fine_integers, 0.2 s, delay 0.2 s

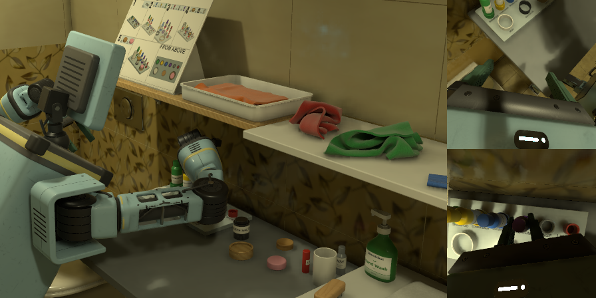R 649 -45 73, 48 16 -86, 32 -95 0, 28. L 354 257 206, 35 -51 -79, -82 -58 0, 110. Base. Camera -514 -1551 832, 60 74 -31, 78 -63 0
64873,-4497,7314,-29129,-4788,-7935,2760,35437,25653,20598,24096,-12448,8304,11000,0,0,0

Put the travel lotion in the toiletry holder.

64862,-4484,6086,-29127,-4792,-7942,2186,35431,25679,20576,24095,-12449,8305,11000,-6,2,0
